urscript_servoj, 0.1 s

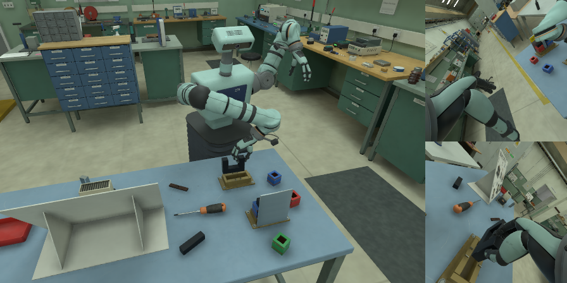R joints 115 43 -103 92 -127 142 -60, 474 -175 132, -2 -8 -100, -34 -94 9, 18, tips 14 25 104, 19 55 105, 4 56 105. L joints 30 144 22 121 153 -78 71, 348 210 381, 0 0 -100, -100 0 0, 81, tips 13 10 103, 18 -89 104, 3 -90 105. Torso joints 220. Base. Camera 1159 -682 778, -74 40 -55, 48 87 -1
servoj([2.0118, 0.7458, -1.8057, 1.6052, -2.2208, 2.4750, -1.0558]) # right
rq_move(197) # right
set_thumb([0.014, 0.025, 0.104]) # right
set_index([0.019, 0.055, 0.105]) # right
set_middle([0.004, 0.056, 0.105]) # right
servoj([0.5172, 2.5195, 0.3909, 2.1200, 2.6719, -1.3547, 1.2344]) # left
rq_move(0) # left
set_thumb([0.013, 0.010, 0.103]) # left
set_index([0.018, -0.089, 0.104]) # left
set_middle([0.003, -0.090, 0.105]) # left
set_torso([0.220])
set_base([0.000, 0.000, 0.0000])

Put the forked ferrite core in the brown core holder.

servoj([1.9973, 0.6791, -1.8035, 1.6310, -2.2368, 2.4483, -1.0375]) # right
rq_move(245) # right
set_thumb([0.017, 0.049, 0.095]) # right
set_index([0.017, 0.036, 0.097]) # right
set_middle([0.004, 0.046, 0.101]) # right
servoj([0.5162, 2.5197, 0.3914, 2.1202, 2.6714, -1.3534, 1.2344]) # left
set_base([0.000, 0.000, 0.0003])
